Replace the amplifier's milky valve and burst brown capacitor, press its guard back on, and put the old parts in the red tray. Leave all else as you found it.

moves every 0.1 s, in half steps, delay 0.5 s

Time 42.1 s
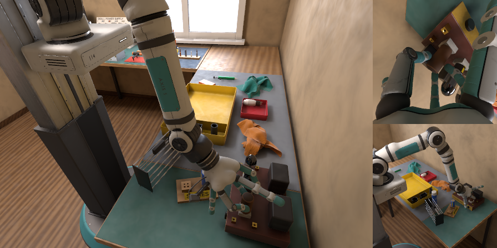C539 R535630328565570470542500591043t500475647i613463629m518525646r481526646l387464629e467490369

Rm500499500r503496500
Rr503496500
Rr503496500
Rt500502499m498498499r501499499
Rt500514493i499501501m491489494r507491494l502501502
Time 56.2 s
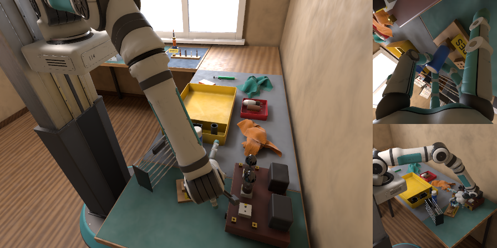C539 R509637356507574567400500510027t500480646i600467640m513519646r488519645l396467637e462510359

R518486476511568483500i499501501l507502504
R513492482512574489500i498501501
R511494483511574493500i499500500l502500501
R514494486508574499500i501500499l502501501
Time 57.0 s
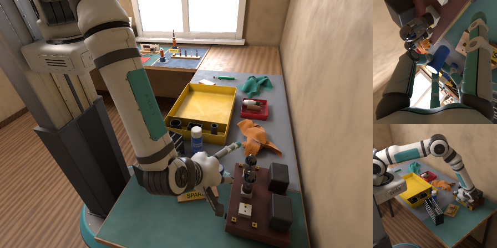C539 R518622347555565553426508566027t500480645i596469643m513519646r488519645l408470644e453495355

R519492484500564516500i499500500r516472479
R521492481501560517500
R525490480503558515500i499501500l501500500
R528492476502556513500i497501501
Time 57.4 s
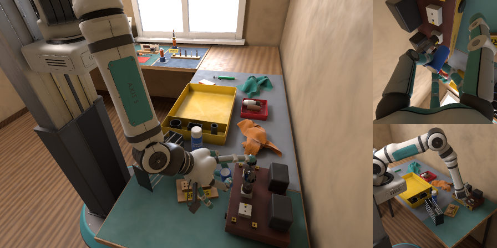C539 R522622342572566520470503595027t500480645i595469643m513519646r488519645l409471645e453486357

R537498466503548508500
R543506458505538504500
R532518469504520501500
R514522486500506500500
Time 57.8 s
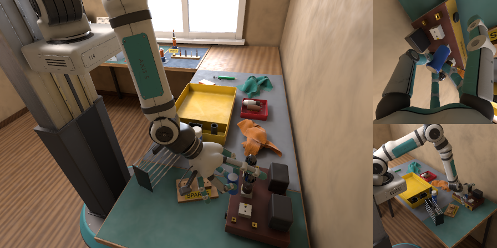C539 R527621336564575484522501598027t500480645i592470644m513519646r488518645l411471645e461478369

R501514496
hold
hold
hold
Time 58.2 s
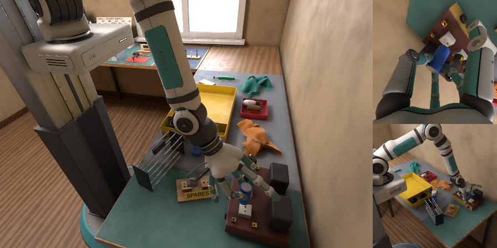C539 R534622329555578471547500588027t500480645i590471645m513519646r488518645l411471645e465479373

Rm483471477r515472480
R498498499
hold
R498498499
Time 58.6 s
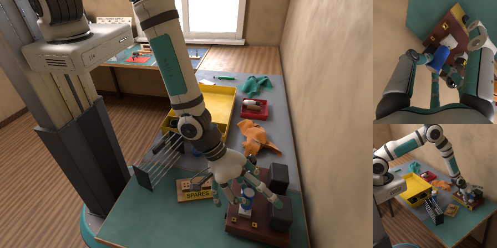C539 R535625328554578470548500588027t500480645i590471645m513519646r488518645l411471645e467483373

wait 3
R499500502502500501500
R499502502
R499504502
R497504500
R497506500
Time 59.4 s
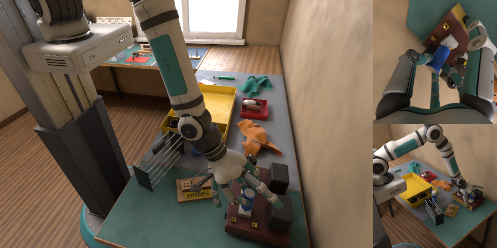C539 R535625327554578470548500588027t500480645i590471645m513519646r488518645l411471645e467483373

R497508500m483470476
R499510502
R499508502
R499508502
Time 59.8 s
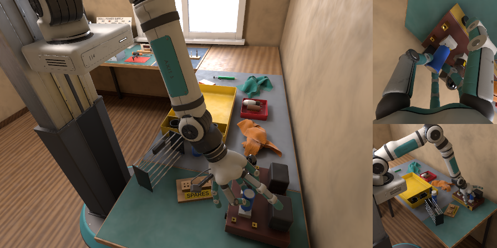C539 R535626328554579471548500588027t500480645i590471645m513519646r488518645l411471645e467484373

hold
R497506500502500501500
hold
hold
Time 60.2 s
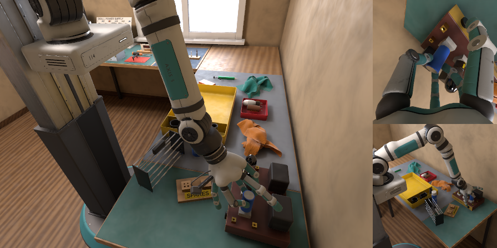C539 R535628328554579470548500588027t500480645i590471645m513519646r487518645l411471645e467486372

R499512502
R499520502
R499524502
R496526502
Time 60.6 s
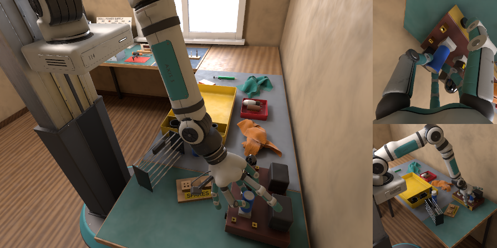C539 R535628327554579471548500588027t500480645i590471645m513519646r487518645l411471645e467486372

R496530502t500535473m482474479r520474478
R496532502
R500526500
hold
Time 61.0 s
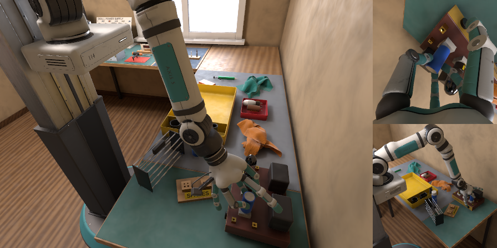C539 R535629327554579471548500588027t500480646i590471645m512519645r487518646l411471645e468487372

hold
R499512502
R499502502
R500498503
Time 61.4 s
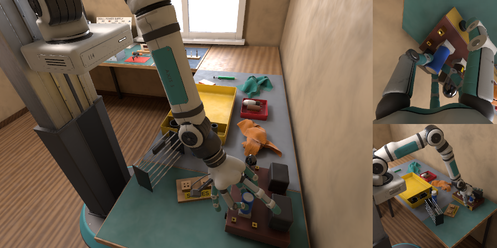C539 R535630327554579471548500588027t500481645i590471645m512520645r487518645l411471645e468489371

R499494502
R499494502
hold
Rt500533474r517472479
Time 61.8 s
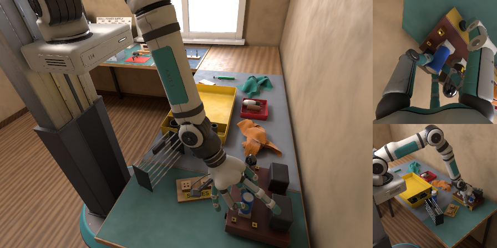C539 R535630327554579471548500588027t500481645i590471645m512520646r488519645l411471645e468488372

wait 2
R499498502t500519489m490485491r509485491
R499500502t500501500m500500501r501500500
Rt500499500m500501500r500501500
Rm500501500
Rt500500499m500501499r500500499
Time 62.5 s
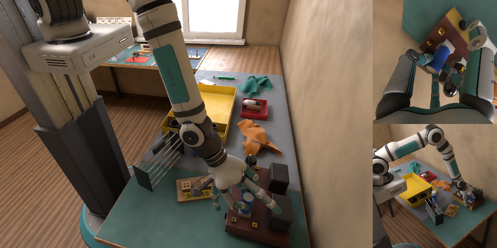C539 R535630327553580471548500588027t500481645i590471645m513520646r488519646l411471645e468487372

R497498500t500500499m501501499r500500499
R486482507t500496500i502500499m503504500r497504500l498499499
R470460517t500489500i511496494m506507500r493507500l488496494
R454440526t500485501i513496492m508509501r490511500l487496492
R442432537500502500500t500485501i513496492m508509501r491510501l484495490
R434436546501504498500i512496491l487496491
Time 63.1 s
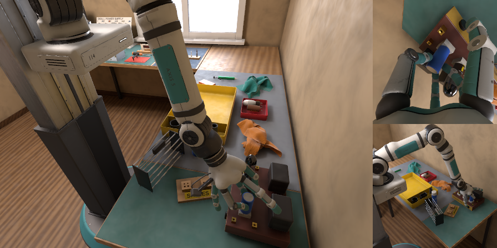C539 R535630328553579471548500588032t500478646i590471645m514521646r487521646l411471645e468487372

R428444554504510498500i509497493l491497493
R423450560506518500500i508497494l494498494
R421454564506526500500l497499497
R419464570506534500500
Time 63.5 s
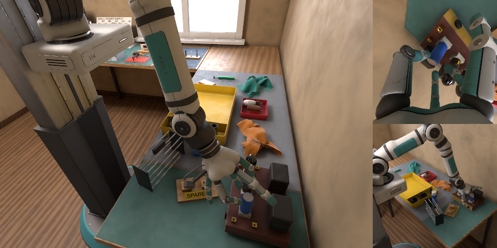C539 R527621332554579471548500588053t500466646i600468639m520529646r480529646l401468640e463474375

R417472576506542500500i501500499
R420480576503546503500
R422486573499548504500l496499496
R426492568495548506500
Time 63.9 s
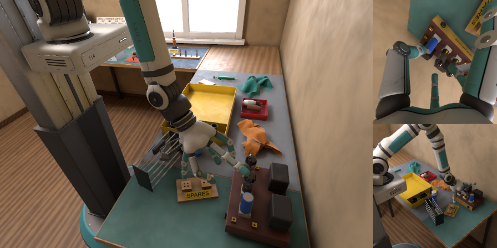C539 R511609344551580467557497582066t500459647i611464631m524533647r476533647l392465633e457459383

R431496562491546508500
R438502560488544508500
R444508557486546507500
R449518554484548507500
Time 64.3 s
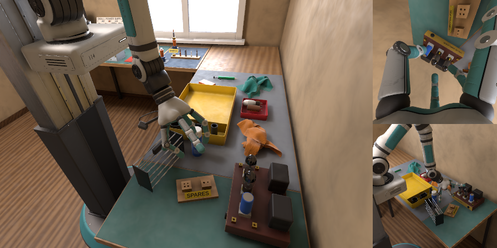C539 R493603360538581455580495560066t500459647i612464629m524533647r476533647l390464632e457451397

R457528550482552506500
R472538539485556503500
R485546527487560500500
R493536515491544498500
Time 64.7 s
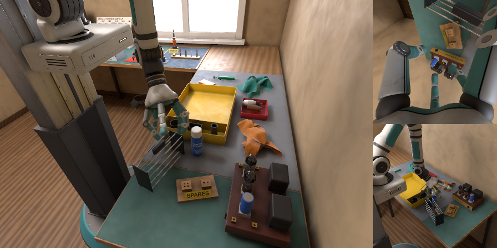C539 R478602373516578440596503529066t500459647i613463629m524533647r476533647l390464632e464453414

hold
R497500500501504498500
hold
R498500499500500500500t500501500m499499500r501499500l497499497
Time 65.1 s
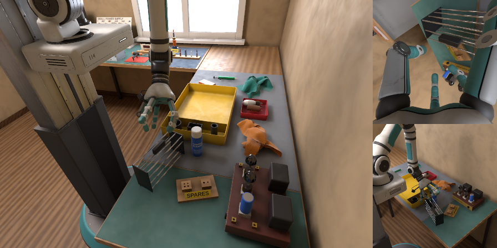C539 R470608382491571430600507495066t500459647i613463629m524533647r476533647l390464632e472461425

R498512493t500504500m497496500r503496500
R498528487t500505500m497495500r503495500
R497536485t500505500m497495500r503495500
R497534485500502500500t500505500m497495500r503495500
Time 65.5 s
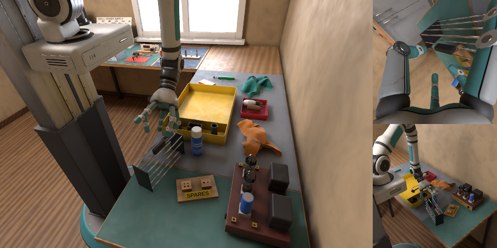C539 R469612384478569430597505475066t500459647i613463629m524533647r476533647l390464632e476467427

R499530489t500505500m497495500r504496500
R497528492t500505500m497495500r504496500
R495524493t500505500m496495500r504495500
R495518493t500505500m496496500r503495500
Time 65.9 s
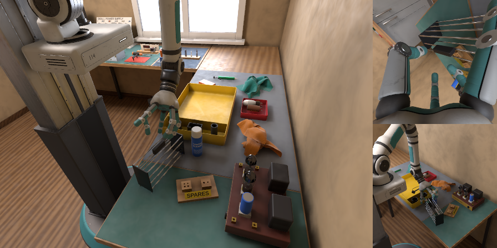C539 R469615383478568430597505475059t500462647i613463629m522530647r478531647l390464631e478471426

R498510496t500505500m496495500r503495500
R495508496t500505500m498496500r503495500
R495506496t500505500m499496500r504495499
R497504497t500505500m499496500r504495499
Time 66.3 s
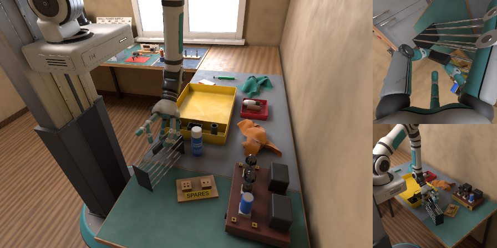C539 R469622380477568430596505474047t500468647i613463629m519525647r482526647l389464631e482478424

Rt500505500m500496501r504495500
Rt500505500m499497501
Rt500505500m498496501r503496500
Rt500505500m497496500r503495500
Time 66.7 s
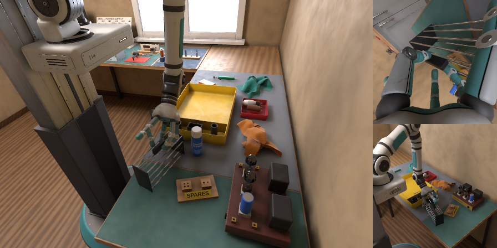C539 R469625380478568430596505474031t500475647i613463629m511518646r486520647l389464631e483481423

Rt500500499m497495500r503495500
Rt500499499m500499499r503495499
Rr504495499
Rr504495500
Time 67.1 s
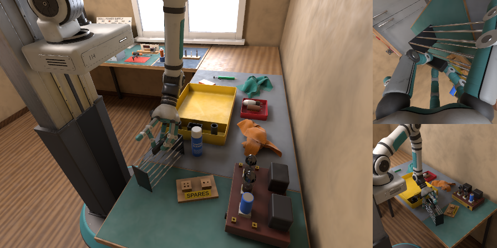C539 R469626380478568430596505474021t500480647i613463629m510515647r489515647l389464631e484481423

Rt500502499m498497498r501499499
Rt500517490i497501503m490485490r508488490l500500499
Rt500530479i494502505m483476481r515479479l503501502
Rt500534472i494502505m481473475r519474473l505502505
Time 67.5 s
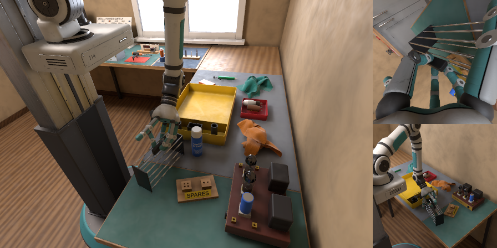C539 R469626380477568430596505474015t500481647i613463629m508513648r492510647l389464631e484481423

R498496499t500533473i494502505m482475476r518475474l505502504
R498480499t500532474i494502505m483475477l504501503
R498456499500502497500i494502505l504501503
R500428497498504496500i494502504r517474474l505501504
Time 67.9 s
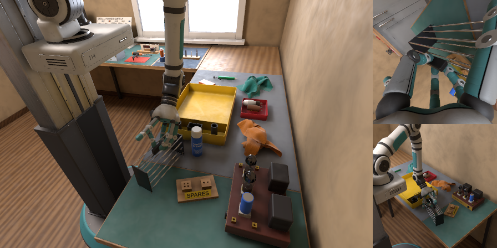C539 R469626380477568430596505474010t500483645i612464630m507511646r495507646l391465632e484481423

R504402495498506493500i494502504
R520392486i494502504l502501501
R539394476i493502504
R555402466498498499500
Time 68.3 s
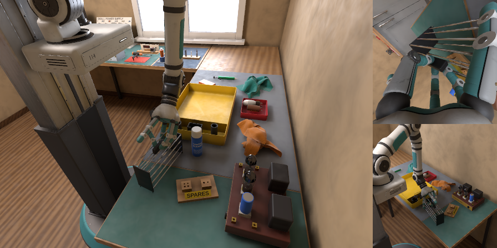C539 R469624380477568430596505474008t500484644i606466635m506510645r495507645l397467637e483480423

R569412459498494499500i494502503
R579422454497492500500i495502503
R584430451497490500500i495502503
R590440450500488500500
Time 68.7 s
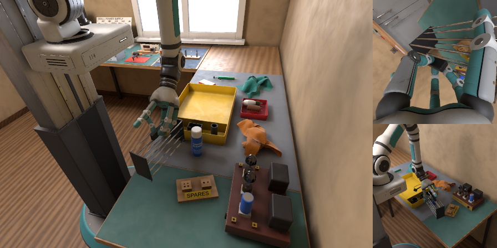C539 R471606378478569431596501471008t500484644i599468640m506510645r495507645l403468642e472461422

R594448449500486500500
R598460447498486499500
R599470445498486499500
R601480447498486499500m484475478r517473473
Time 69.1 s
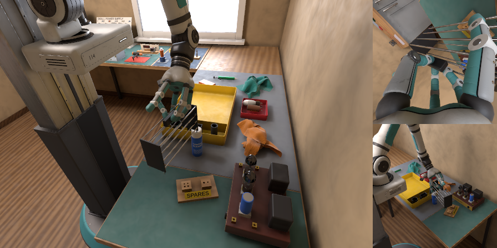C539 R489585369482568429597501475008t500484644i592469643m506510645r495507645l405469643e459448417

R601490447498488499500
R600506451498488499500
R593522456500490500500
R566538472501494498500
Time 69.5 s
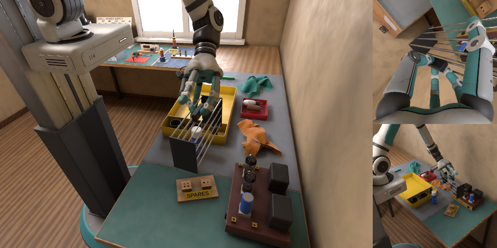C539 R507575359488569428599501484008t500484644i590470645m506510645r495507645l405470643e459448414

R535548490500496497500
R511536499
R502514501
hold
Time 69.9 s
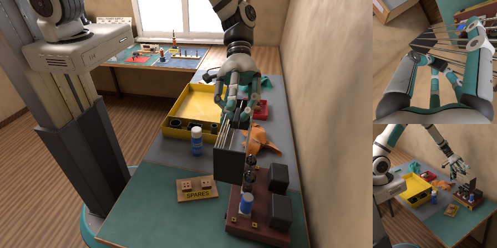C539 R533575346494568427600501493008t500484644i590470645m506510645r495507645l405470643e469460407

hold
hold
hold
Rt500531475r517473472
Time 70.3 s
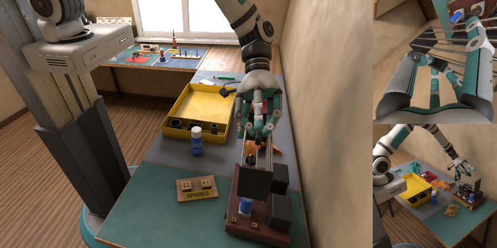C539 R541583343496568427600501496008t500484644i590470645m506510645r495507645l405470643e474467406

R496496499
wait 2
R499518502502498504500
R502542501503498508500
R502568501m485475479r517472472
R500580500500500503500
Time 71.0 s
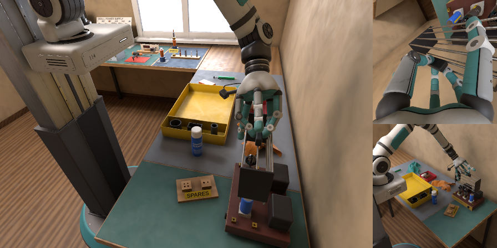C539 R541583344497568427600500496008t500484644i590470645m506510645r495507645l405470643e474467406

R496582499
R496570499
R496550502
R496530502
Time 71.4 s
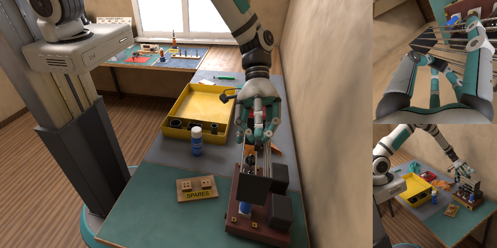C539 R541590344495569428600504497008t500484644i590470645m506510645r495507645l405470643e476470406

R497516500
R497512500
R498508499
R498508499
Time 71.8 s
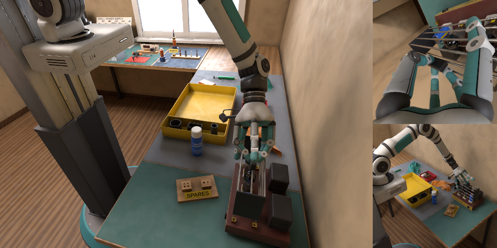C539 R541608344494569428600505496008t500484645i590470645m506510645r495507645l405470643e483485404

hold
Rr517472471
R497496500
hold
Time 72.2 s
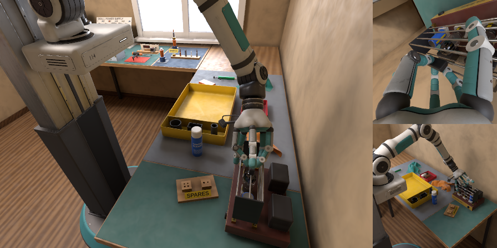C539 R541611344494569428600505497008t500484645i590470645m506510645r495507645l405470643e483487404

R497498500
R497504500
R497512500
R497516500t499531475m486476479r517472470
R496522499
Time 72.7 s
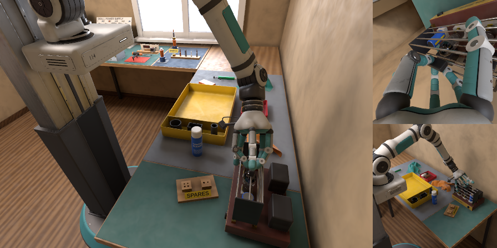C539 R541613344494569428600505497008t500484645i590470645m506510645r495507645l405470643e484488404

R496526499t499531475m487476480r518472470
R496528499t500532474m484475476r519476475
R496528499
hold
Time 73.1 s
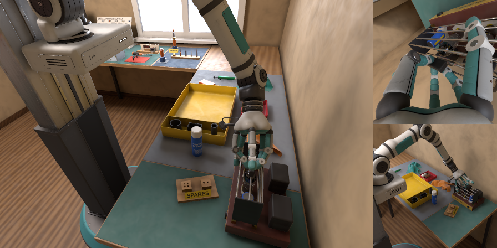C539 R541613344494569428600505497007t500484645i590470645m505509645r494506645l405470643e484489404

hold
R494512498
R494502498
R494498498
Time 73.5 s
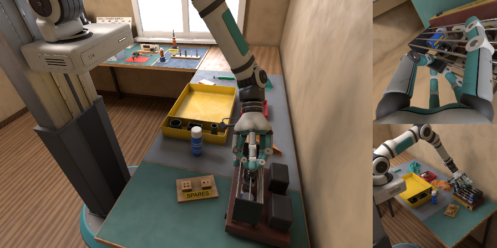C539 R541614344494568427600505497007t500484644i589470645m503509644r492506645l405470643e484491404

R496494499
R496494499
hold
R496494499
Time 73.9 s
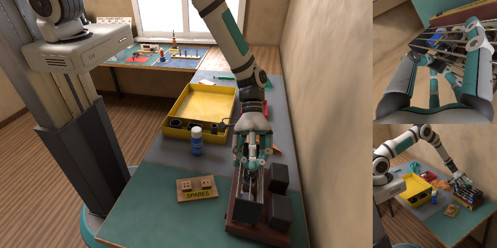C539 R541614344494569428600505497007t500484644i589470645m503509644r492506645l405470643e484490404

hold
hold
R496498499t500517489m491486489r511486489l497499498
R497502500t500499500m500499500r500499500l499500500
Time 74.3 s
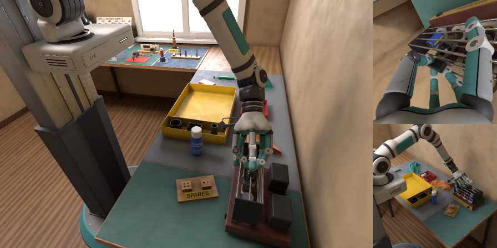C539 R541614344494569428600505497007t500484644i589470645m503509644r493507645l405470643e484489404

Rm500501500r500501500
hold
Rt500500499m501500499r500500499
R497498500t500499500i502499499m501500499r500501499
R497480503t500494500i506498497m504504500r497505499l496498497
R498458509t500488502i516495490m510509501r493513500l490496493
